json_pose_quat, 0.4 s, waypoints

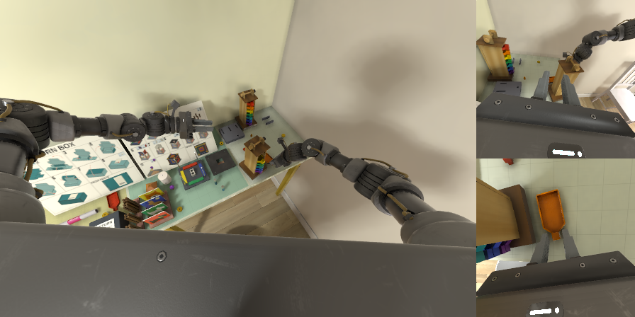R 593 -175 36, 33 29 -90, 67 -75 0, 27. L 584 146 308, 27 -92 -28, -96 -28 1, 25. Base. Camera 119 4 799, 53 3 -85, 5 -100 0
{"right": {"position": [0.593, -0.175, 0.036], "rotation": [0.079, -0.911, -0.348, -0.209], "gripper": 0.027}, "left": {"position": [0.584, 0.146, 0.308], "rotation": [0.363, 0.640, -0.479, 0.479], "gripper": 0.025}, "base": [0.000, 0.000, 0.000]}

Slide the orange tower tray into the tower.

{"right": {"position": [0.593, -0.175, 0.028], "rotation": [0.078, -0.912, -0.343, -0.209]}, "left": {"rotation": [0.362, 0.641, -0.479, 0.479]}}
